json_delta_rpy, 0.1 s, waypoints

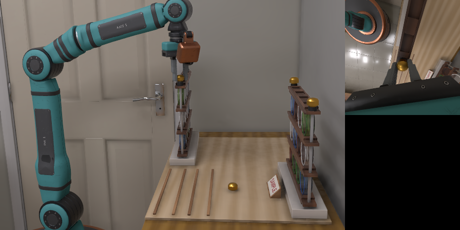R 565 36 326, 0 0 -100, 78 63 0, 28. Camera 1047 -1423 560, -32 92 -23, 95 33 -3

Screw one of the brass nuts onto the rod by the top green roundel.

{"arm": {"position": {"x": 0.0, "y": 0.1, "z": 0.4}, "rotation": {"roll": -0.1, "pitch": 0.0, "yaw": -36.5}, "grip": 0.01}}
